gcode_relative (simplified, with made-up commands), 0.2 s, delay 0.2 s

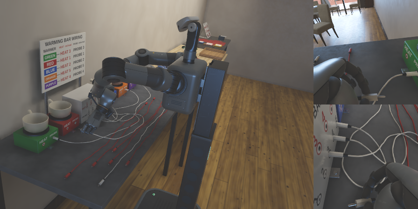R 511 92 37, 41 31 -86, -38 -80 -47, 0, tips 13 36 107, 24 53 109, 6 45 63, -14 43 56. L 462 337 76, 45 6 -89, 30 -95 9, 0, tips 16 -33 108, 24 -53 110, 6 -45 64, -14 -43 57. Base. Camera -207 1378 827, 25 -88 -41, -93 -33 13

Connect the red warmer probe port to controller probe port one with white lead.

T1 M100 (thumb) -0.9 -4.9 3.2
T1 M100 (index) 0.0 4.0 3.5
